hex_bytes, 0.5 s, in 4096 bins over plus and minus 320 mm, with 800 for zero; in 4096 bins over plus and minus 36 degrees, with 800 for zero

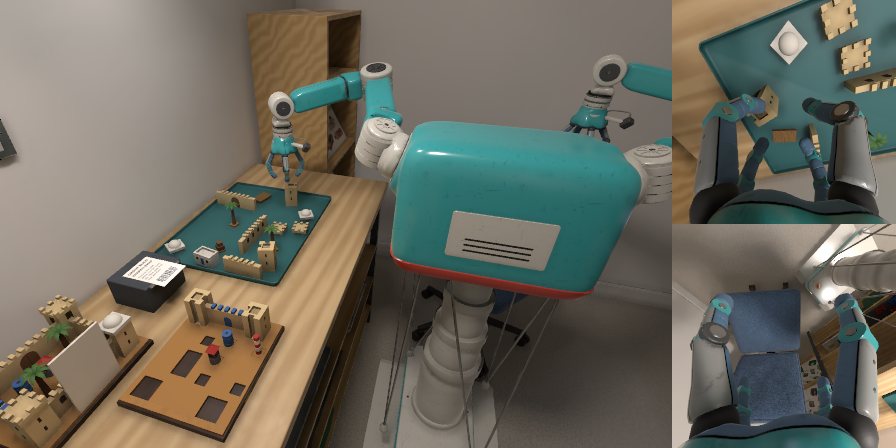R 679 371 957, 0 100 0, -96 0 27, 126, tips 0 -73 123, 72 0 123, 0 72 123, -72 0 123. L -154 495 1057, 0 100 -1, 20 -1 -98, 57, tips 0 35 124, 35 0 123, 0 -35 123, -35 0 123. Base. Camera 632, 1 54 84, 100 -1 0

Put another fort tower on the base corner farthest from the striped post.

80080080080080080000080080080080080080080080080080080080084D72C8D17F48009B08CB800800800800800800800800800800800800800800800
